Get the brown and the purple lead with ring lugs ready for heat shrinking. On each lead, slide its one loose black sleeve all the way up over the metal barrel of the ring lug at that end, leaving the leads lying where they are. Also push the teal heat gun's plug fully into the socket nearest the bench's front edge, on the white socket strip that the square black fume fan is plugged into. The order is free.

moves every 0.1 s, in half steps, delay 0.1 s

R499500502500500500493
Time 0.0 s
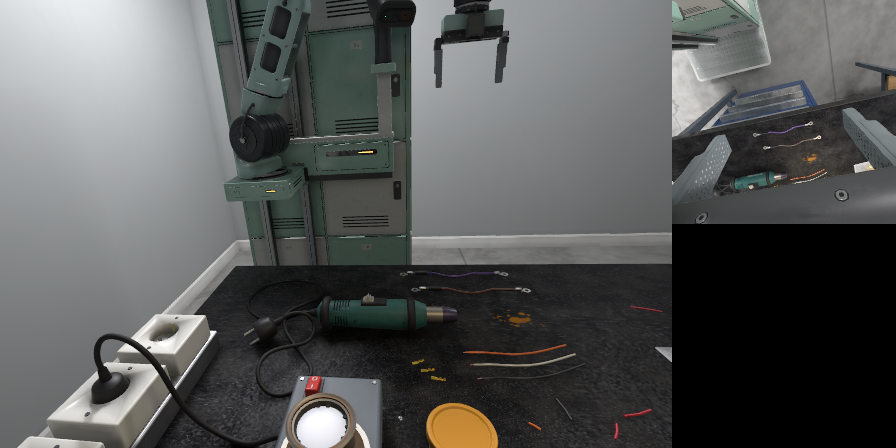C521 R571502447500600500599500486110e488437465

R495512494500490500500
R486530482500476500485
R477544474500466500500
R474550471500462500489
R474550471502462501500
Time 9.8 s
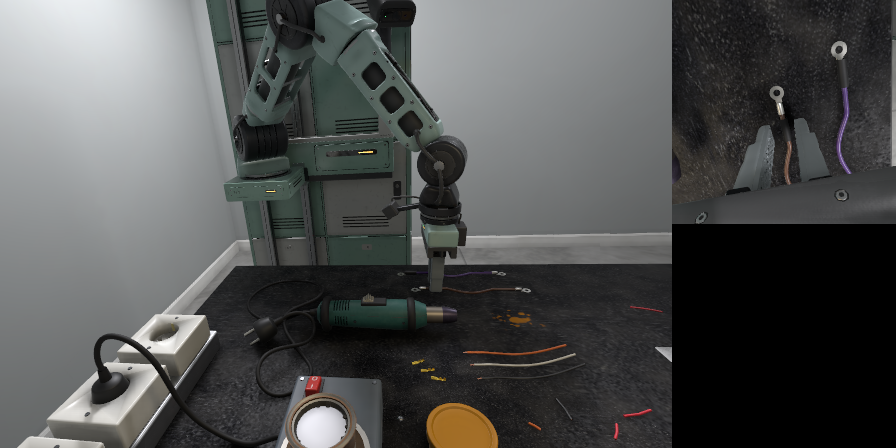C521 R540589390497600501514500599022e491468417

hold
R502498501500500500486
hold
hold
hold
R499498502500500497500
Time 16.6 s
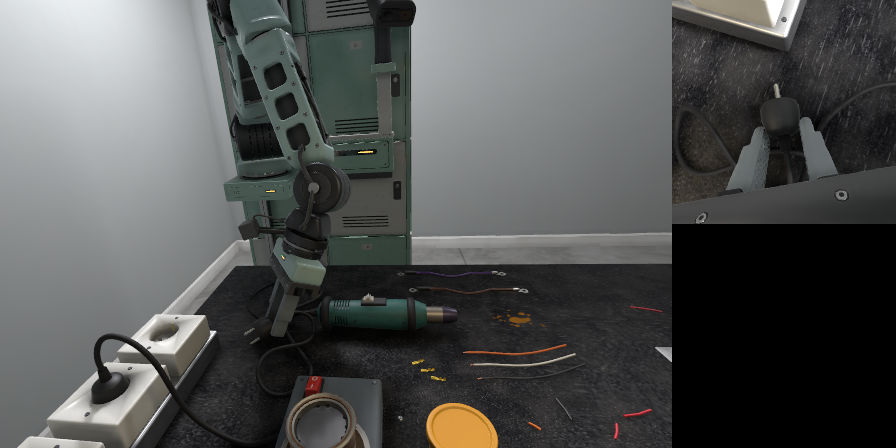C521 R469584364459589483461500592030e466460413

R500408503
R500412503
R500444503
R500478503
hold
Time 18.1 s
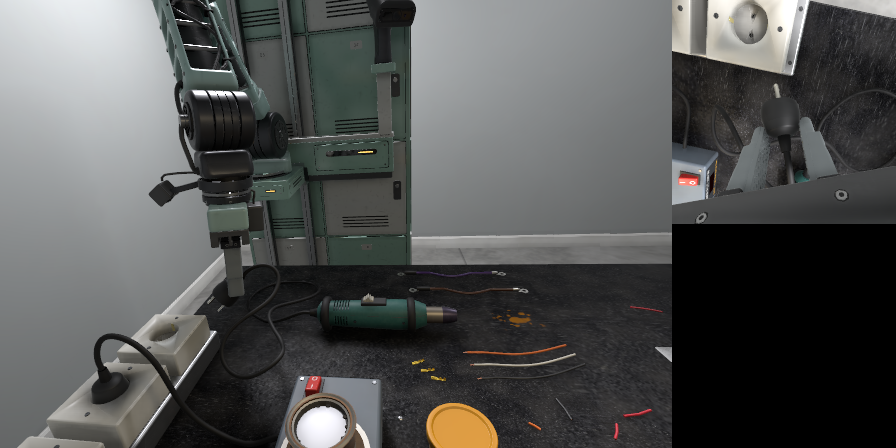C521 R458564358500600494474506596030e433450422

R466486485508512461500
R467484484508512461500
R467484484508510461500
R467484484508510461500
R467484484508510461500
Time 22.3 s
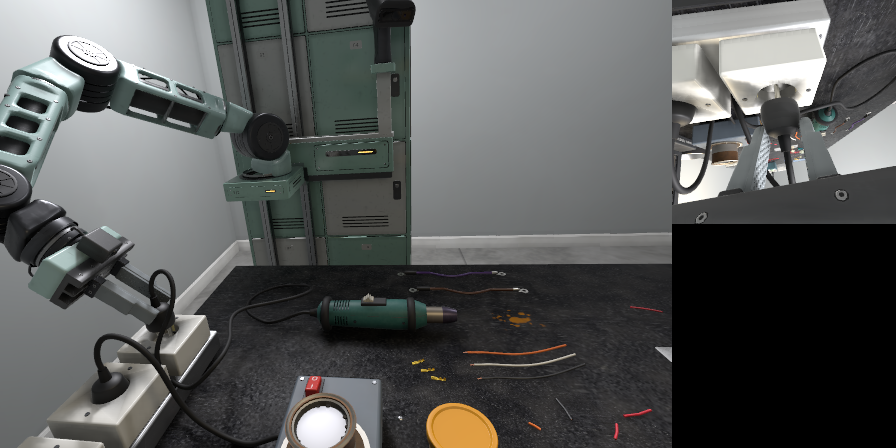C521 R437565349572569500499501600030e385484423

R502512501
R502512501
hold
R502502501
hold
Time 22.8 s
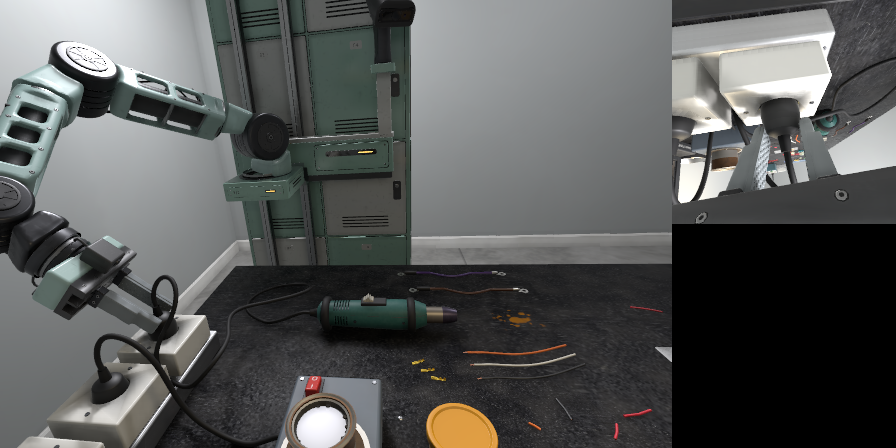C521 R437568349572569500499501600030e384486423

hold
R502508501
R502516501
R502522501
R502524501
R502528501
R502532501
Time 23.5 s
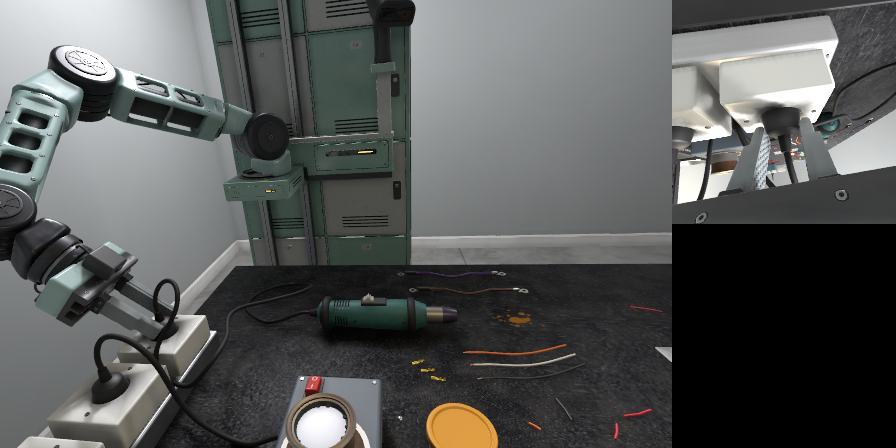C521 R437571349573569500499501600030e384489422

R502526501
R502524501
R502518501
R502510501
R502502501
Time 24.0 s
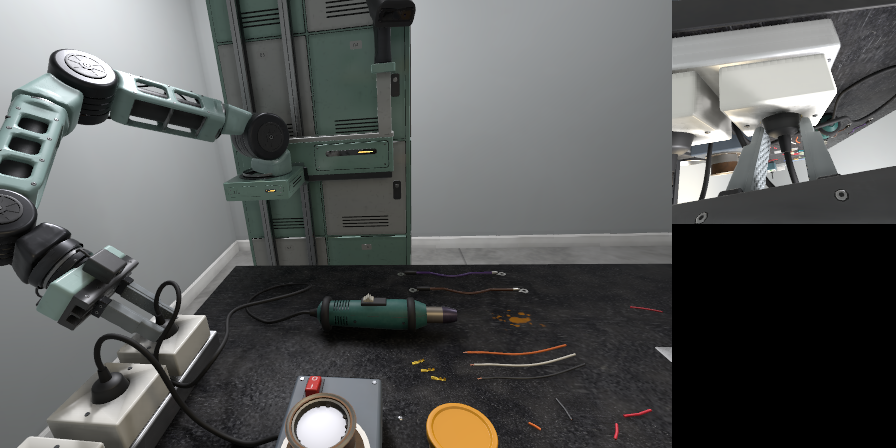C521 R437571349573568500499501600030e384489422

R502494501
hold
R502492501
hold
hold
R502492501500500500520
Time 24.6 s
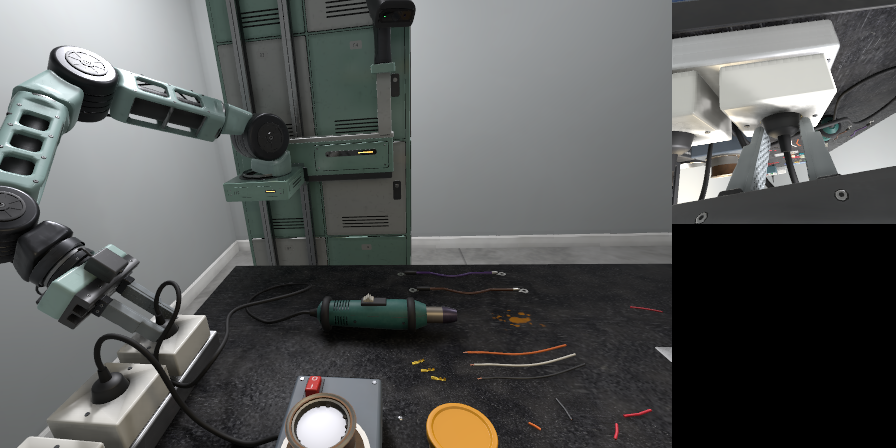C521 R437571349572570500499501600030e384488422

hold
hold
hold
hold
hold
R492488501
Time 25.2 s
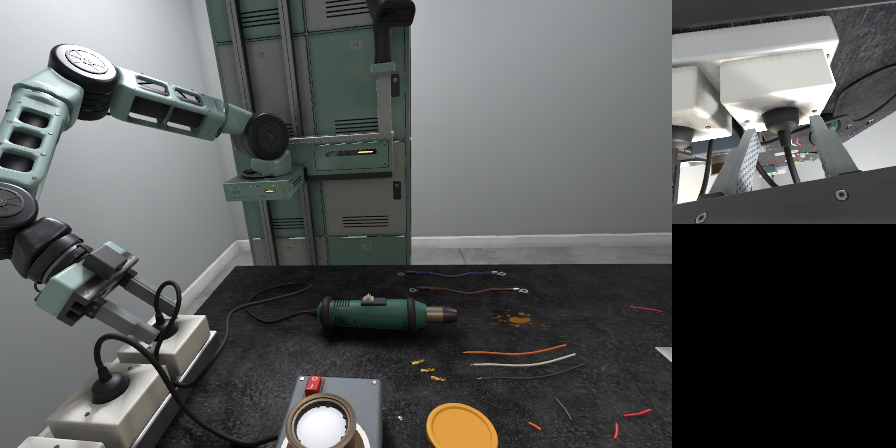C521 R437570348572570500499501600050e384487422

R473464503
R456444503
R452438502
R453440501
R454440502
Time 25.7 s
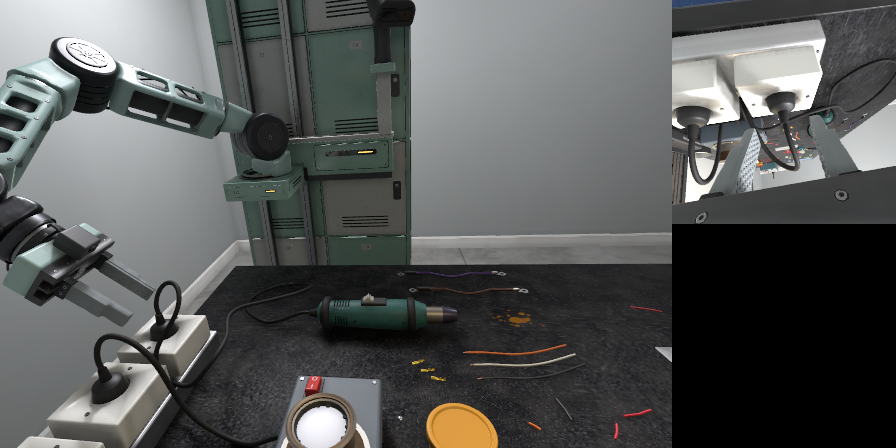C521 R427560348572570500499501600050e383482426

R463450503
R483472503
hold
hold
hold
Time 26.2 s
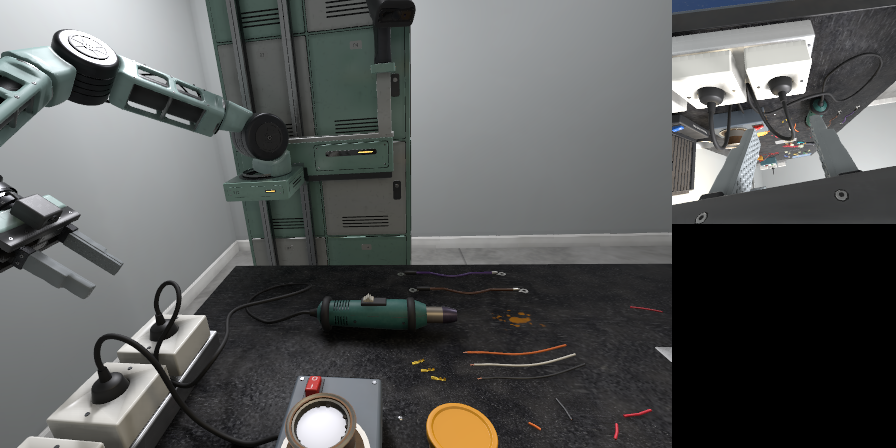C521 R421552348572570500499501600050e383480428

hold
hold
hold
hold
hold
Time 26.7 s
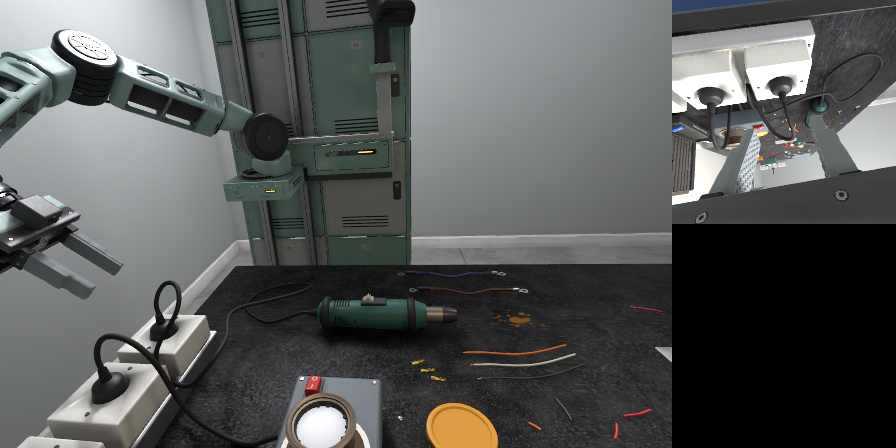C521 R421552348572570500499500600050e383480428

hold
hold
hold
hold
hold
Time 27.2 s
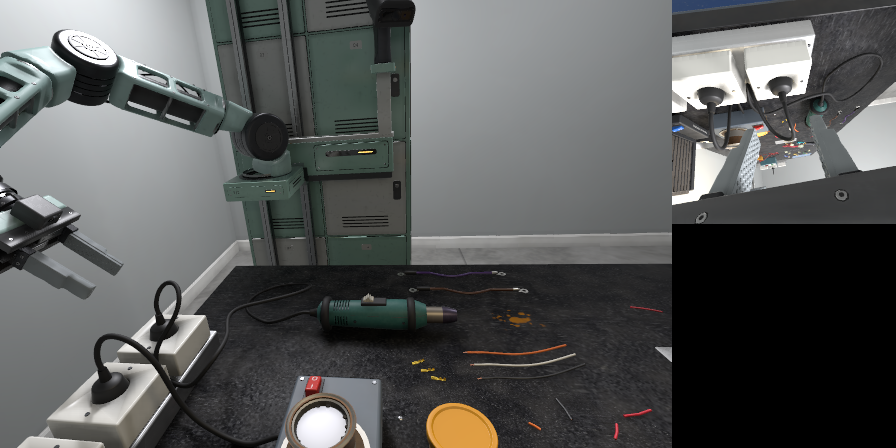C521 R421552348572570500499500600050e383480428

done
